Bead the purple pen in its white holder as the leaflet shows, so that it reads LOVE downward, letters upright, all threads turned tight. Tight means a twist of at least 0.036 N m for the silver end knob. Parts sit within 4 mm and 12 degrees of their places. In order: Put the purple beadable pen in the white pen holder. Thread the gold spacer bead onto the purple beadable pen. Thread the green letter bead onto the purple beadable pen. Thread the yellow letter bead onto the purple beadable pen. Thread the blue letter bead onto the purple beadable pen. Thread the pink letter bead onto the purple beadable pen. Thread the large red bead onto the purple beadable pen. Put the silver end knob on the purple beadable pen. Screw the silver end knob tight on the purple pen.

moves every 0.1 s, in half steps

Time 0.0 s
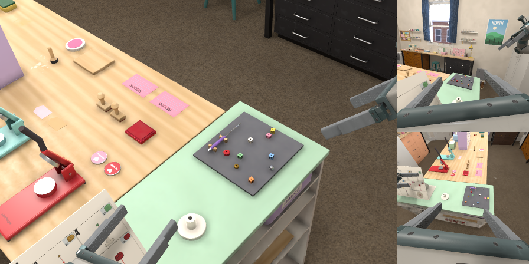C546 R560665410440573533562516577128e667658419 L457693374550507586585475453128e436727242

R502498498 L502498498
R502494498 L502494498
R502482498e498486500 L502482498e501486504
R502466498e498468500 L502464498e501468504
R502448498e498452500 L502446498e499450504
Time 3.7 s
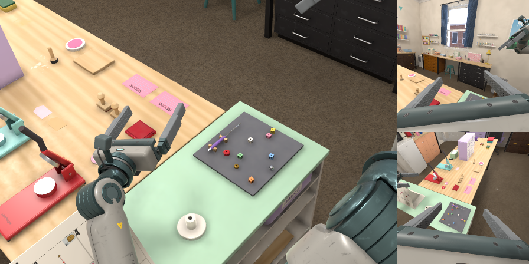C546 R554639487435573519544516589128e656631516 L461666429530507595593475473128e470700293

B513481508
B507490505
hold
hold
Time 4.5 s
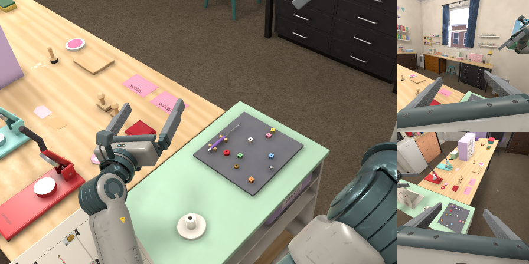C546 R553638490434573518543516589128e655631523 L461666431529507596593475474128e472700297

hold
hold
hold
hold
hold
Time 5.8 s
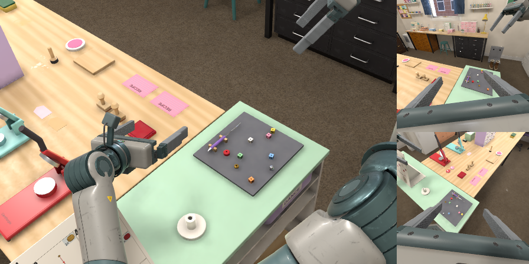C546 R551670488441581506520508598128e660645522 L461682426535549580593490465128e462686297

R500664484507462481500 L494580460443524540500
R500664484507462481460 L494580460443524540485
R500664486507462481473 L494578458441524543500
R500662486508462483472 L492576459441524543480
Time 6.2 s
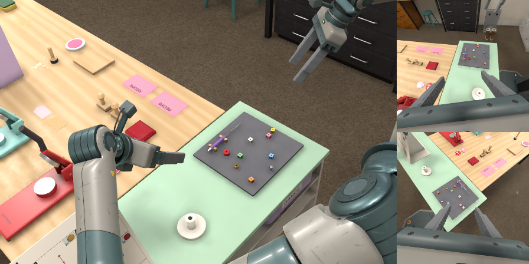C546 R551697485451587497499503600060e661656520 L460695419530578555589499454100e456678304

R500650488506466483500e484560490 L492574459441524543500
R500632488506470485488e481550493 L490572459443524542484
R501608490504474487500 L490568457443524540500
R501588492505478489496 L488566457443524540488e476464574
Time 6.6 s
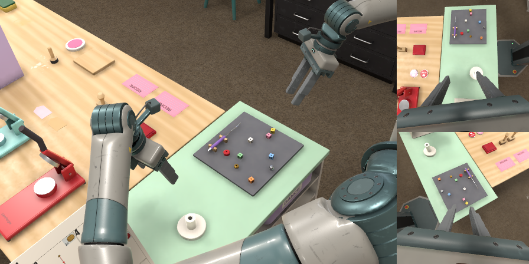C546 R550719484459591492482501598036e658665518 L458708413515596524581502442070e452674316

R501562494503484494500 L488558461447522538500e475450566
R501542496503490495500 L489550465452520535493e476440558
R501522496 L490540469462516530500e481446549
L492532475469512525500e486456542
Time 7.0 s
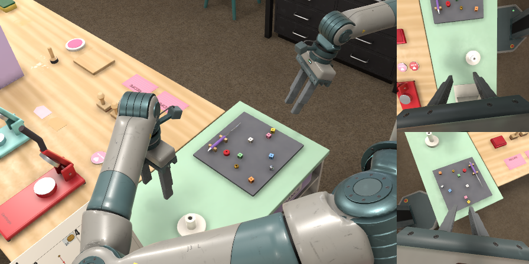C546 R551726483462592491476500597036e656669518 L457716408497600498574501433063e448665325

L495524480478508517500e491468534
L496516488485506510500e493476525
L499508492e496484515
L499502496496502503497
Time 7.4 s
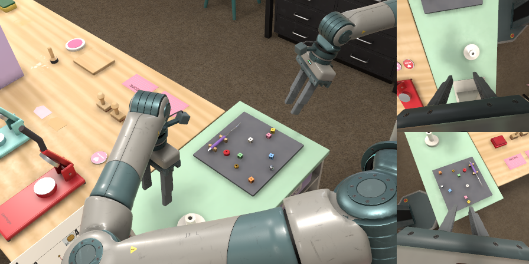C546 R550726483462592491476500597036e656669518 L456719406491599490572500431063e447661329

hold
hold
hold
R502498500
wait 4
R502496498 L504498497
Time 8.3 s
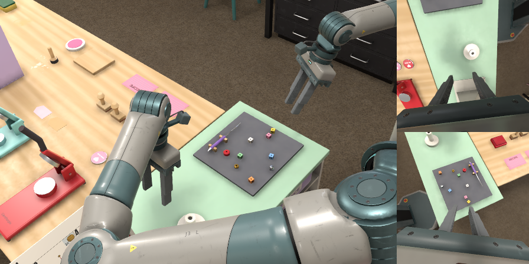C546 R551726483462592491476500597036e656669518 L456719406490599490572500430060e447660329

hold
hold
R502498498
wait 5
L510500515e497488525
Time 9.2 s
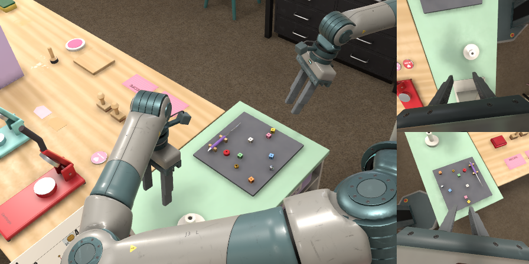C546 R551726483462592491476500597036e656669518 L456719406490599490572500430060e447660329

L523504535498500502496e495478549
L540510569497500505500e497468595
L556516597493500507497e504474629
L570520622493500507500e517474661
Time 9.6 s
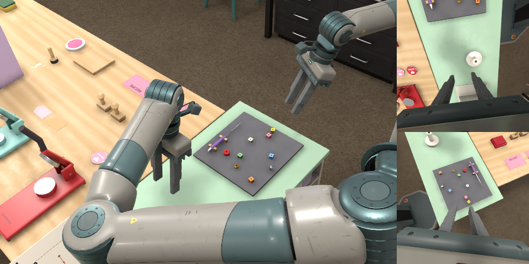C546 R551726483462592491476500597036e656669518 L462721417488598487572500430052e447656341

L578524637493500507496e531482677
R502498498 L581524642493500509500e548494685
L583526644493500509496e562494685
L583524646493500509500e578498683
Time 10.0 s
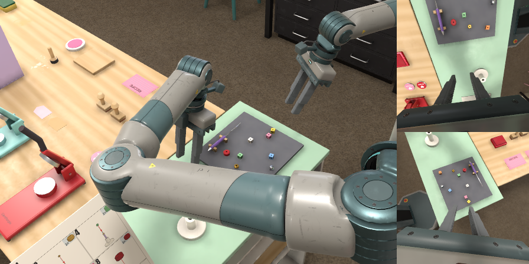C546 R551726483462592491476500597036e656669518 L475726440484597482572499431044e453654370

L583526646493502509497
L581524646493502509500
L581524642493502509497
L575522633493500509500
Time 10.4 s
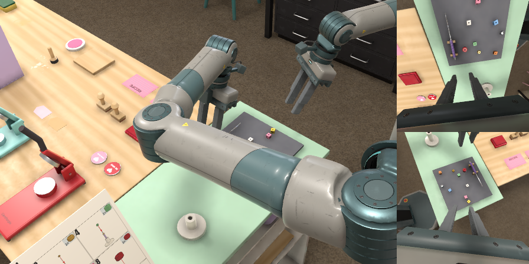C546 R551726483462592491476500597036e656669518 L489730464479595477572499430038e469655397

L569520620495500509500
L559518601497500506500
L546514580499502506500
L532510556
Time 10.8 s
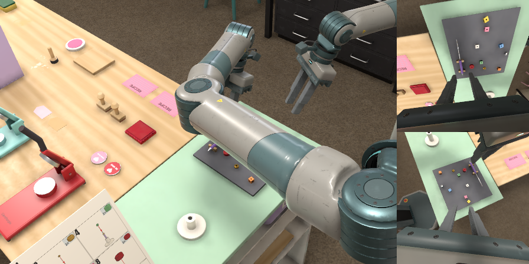C546 R551726483462592491476500597036e656669518 L498733480476593474572499430038e489656416

L521506537
L511502519500500502500
L505500507
hold
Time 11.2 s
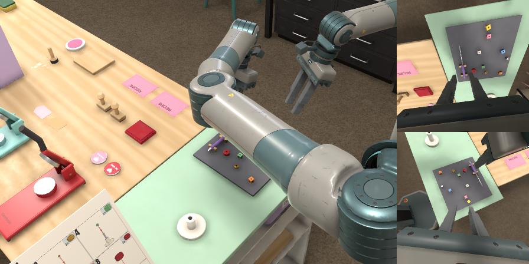C546 R551726483462592491476500597036e656669518 L500734484475593474572500430038e496656420

hold
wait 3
L499498496
L497498494
hold
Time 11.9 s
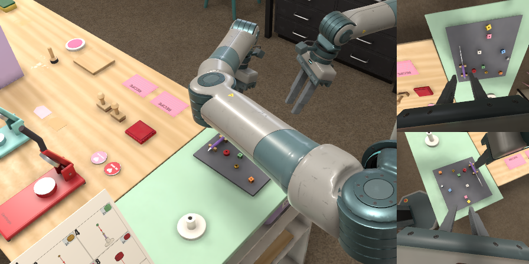C546 R551726483462592491476500597036e656669518 L500734484475593474572500430038e496656420

hold
hold
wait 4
L497516490502500500493
L492538485502500498486
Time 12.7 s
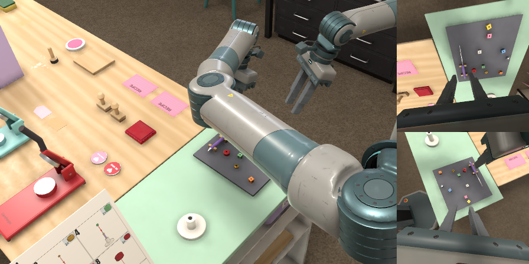C546 R551726483462592491476500597036e656669518 L500734484475593474572500430031e495656420

L485566476504500497500
L480582473
L480582473
L483572476
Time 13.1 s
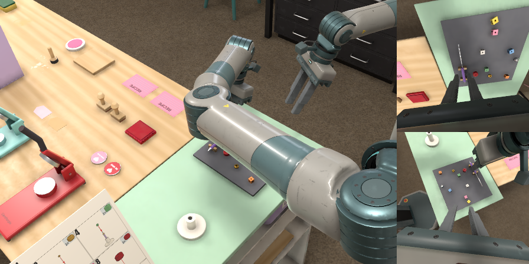C546 R551726483462592491476500597036e656669518 L497746480476594475572500430024e493663416

L487552482
L492536487
hold
L497508494500500500476
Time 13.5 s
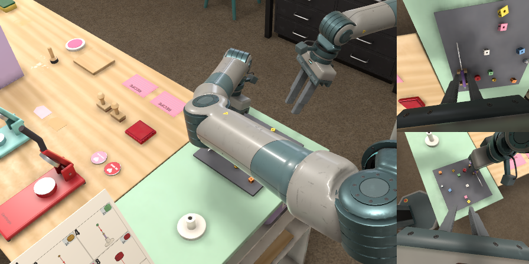C546 R551726483462592491476500597036e656669518 L495753478476594475572500430024e492667415

hold
hold
hold
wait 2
L501478496502500500500
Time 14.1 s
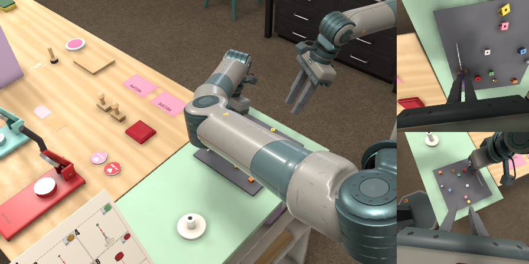C546 R551726483462592491476500597036e656669518 L495754478476594475572500430009e492667415

L501456494504498499500
L497434480514494496500
R499498496 L497426464525488492500
R488502488 L492436445539480488500e379486390
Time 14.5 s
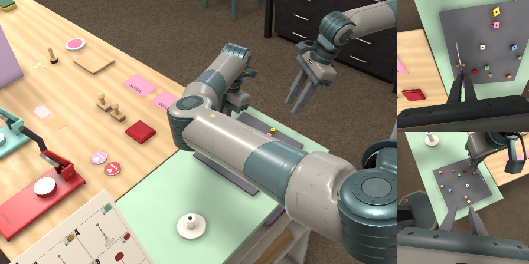C546 R551726483462592491476500597036e656669518 L495744475478596483574505433009e484663410

R477506479500500498497 L492452428549474487500
R457514466 L488464415556470484500
R436522450501498496497 L489466407564466483500
R416530433 L488466401568464480500
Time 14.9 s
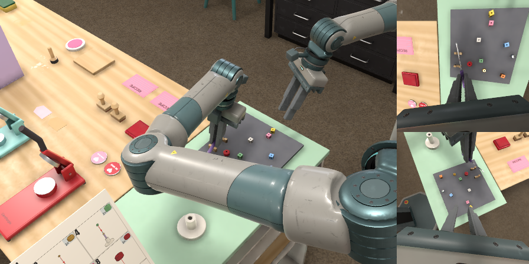C546 R545728479463592490476501597030e648673518 L493739465485599507583516447009e463664385

R398538421503498495500 L486466397570464480500
R389542415503498495500 L483466393572464480500
R387546415501498496500e345554463 L479466392574462482500
R394548420501498496500 L472468387574462482500
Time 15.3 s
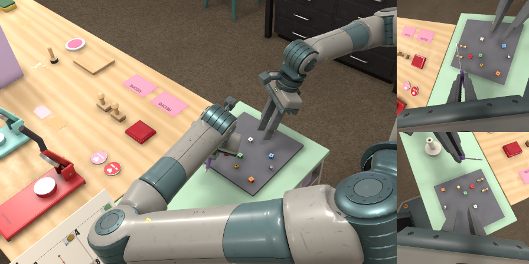C546 R525736465466594490474501597030e624683514 L489733446490588547595523477009e452672348

R405546430502498498497 L467470383574462482500
R428538447 L469474397563470485500
R455524466 L479482422545480492500
R477512483 L487488449530488496500
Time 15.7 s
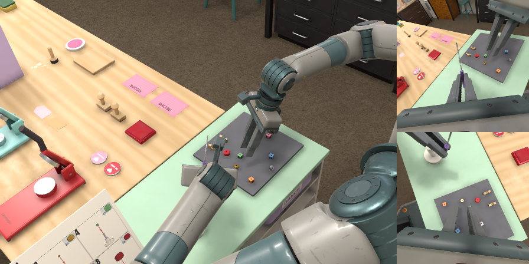C546 R514742457467594491474500596027e608688508 L484730431487570571598518500009e455679310

R489508493 L489494467520490497500e519496431
R491506495 L490496473516492496500e515490445
R493506493500500500500 L494496475516492496500e523508446
R493504493 L494496475516494496500e544540439
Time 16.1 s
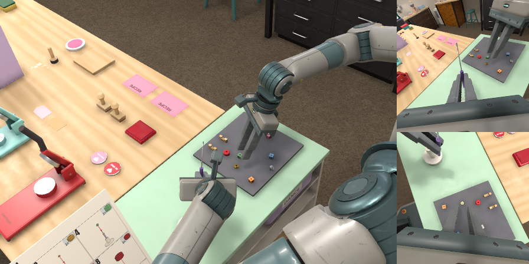C546 R512743456467594491474500596027e606689507 L482729426485563576599516506009e458678299

R493504493 L492496473516492498500e561564433
R493504493 L490494473516492498500e571572431
R493504493 L488496471514492498500e575568433
R493504493 L487496467516492498500e581566432
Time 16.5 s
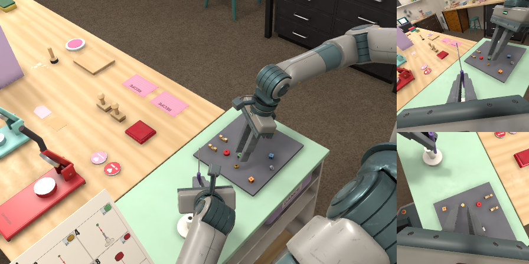C546 R510744455467594491474500596027e604690506 L481729422484557580599513511009e468688287

R495504495 L485496464518490497500e589562429
R495504497 L484496460522488497500e597558426
R495502497 L482494458522488497500e597552430
R495502497 L482494456522488497500e596544434
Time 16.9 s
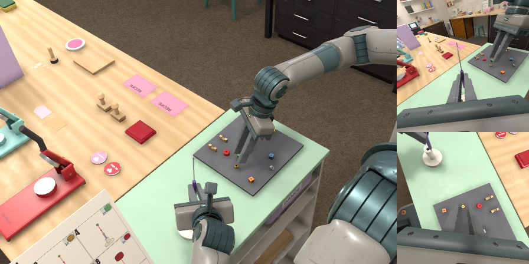C546 R509745454467594491474500596027e603690505 L478728416481549585598509517009e482697275

R497502496 L481496454523486495500e602542437
L479502448527484494500e614538436
L479510450526486496500e609534444
L484516460518490497500e588530463
